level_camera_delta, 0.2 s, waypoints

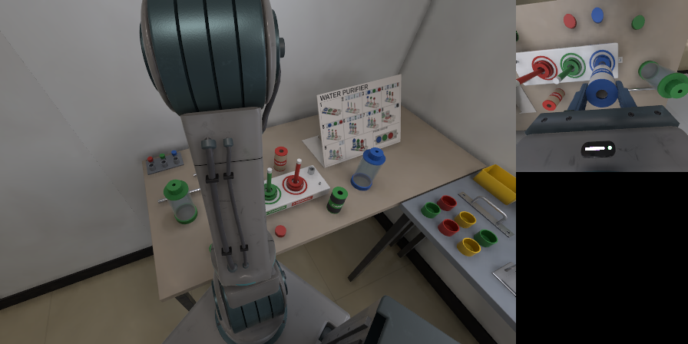R -64 531 479, 1 100 0, -93 1 -38, 50. Base. Head -52 49. Camera 1610, 0 75 66, 100 0 0

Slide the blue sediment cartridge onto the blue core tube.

R500537500500500500496 B500500500 E500500
